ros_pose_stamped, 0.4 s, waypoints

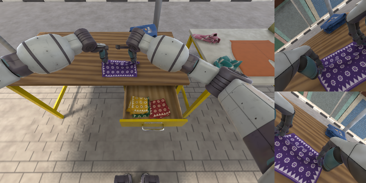R 819 30 886, -1 0 -100, 100 4 -1, 0, tips 22 56 150, 29 68 153, 6 69 153. L 820 236 885, 0 1 -100, -100 2 0, 0, tips 21 -57 150, 31 -68 154, 7 -64 151. Base. Head 0 56. Camera 197 0 1407, 56 0 -83, 0 -100 0
right_pose: {position: {x: 0.8194, y: 0.0301, z: 0.8857}, orientation: {x: -0.694, y: -0.720, z: 0.004, w: 0.005}}
right_gripper: {position: 0.0000}
right_thumb: {thumb_x: 0.0223, thumb_y: 0.0560, thumb_z: 0.1497}
right_index: {index_x: 0.0295, index_y: 0.0681, index_z: 0.1534}
right_middle: {middle_x: 0.0059, middle_y: 0.0685, middle_z: 0.1528}
left_pose: {position: {x: 0.8200, y: 0.2358, z: 0.8855}, orientation: {x: -0.700, y: 0.714, z: 0.001, w: 0.004}}
left_gripper: {position: 0.0000}
left_thumb: {thumb_x: 0.0210, thumb_y: -0.0575, thumb_z: 0.1495}
left_index: {index_x: 0.0306, index_y: -0.0677, index_z: 0.1539}
left_middle: {middle_x: 0.0065, middle_y: -0.0636, middle_z: 0.1511}
base: {forward: 0.0000, left: 0.0000, turn_left: 0.000}
head: {pan: 0.001, tilt: 0.976}

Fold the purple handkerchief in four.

right_pose: {position: {x: 0.8189, y: 0.0302, z: 0.9081}, orientation: {x: -0.694, y: -0.720, z: 0.005, w: 0.005}}
right_thumb: {thumb_x: 0.0248, thumb_y: 0.0708, thumb_z: 0.1429}
right_index: {index_x: 0.0289, index_y: 0.0548, index_z: 0.1478}
right_middle: {middle_x: 0.0058, middle_y: 0.0637, middle_z: 0.1507}
left_pose: {position: {x: 0.8198, y: 0.2355, z: 0.9085}, orientation: {x: -0.700, y: 0.714, z: 0.001, w: 0.004}}
left_thumb: {thumb_x: 0.0245, thumb_y: -0.0728, thumb_z: 0.1427}
left_index: {index_x: 0.0292, index_y: -0.0524, index_z: 0.1476}
left_middle: {middle_x: 0.0060, middle_y: -0.0619, middle_z: 0.1507}
base: {forward: -0.0001, left: -0.0001, turn_left: 0.000}
head: {pan: 0.001, tilt: 0.975}
